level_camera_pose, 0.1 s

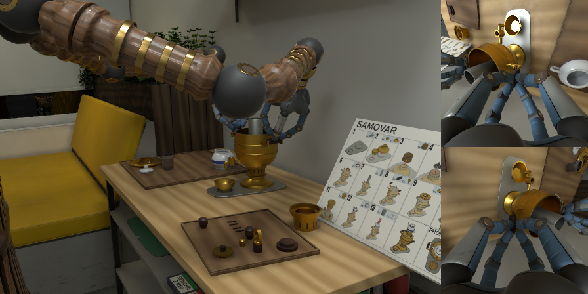R 169 246 1278, -26 87 42, 29 -35 89, 17, tips 0 -18 178, 18 0 179, 0 18 179, -18 0 178. L 52 247 1471, 26 87 -43, -92 36 17, 14, tips 0 17 179, 17 0 179, 0 -17 179, -17 0 179. Base. Camera 451, -1 22 98, 100 4 0
R542562569474587542529465589017t500500500i500500500m500500500r500500500 L513562618526587457408536517014t500500500i500500500m500500500r500500500 B500500500

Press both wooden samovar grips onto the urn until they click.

R542562569474587542529465589013t500502500i498500499m500497499r503500499 Lt500500499
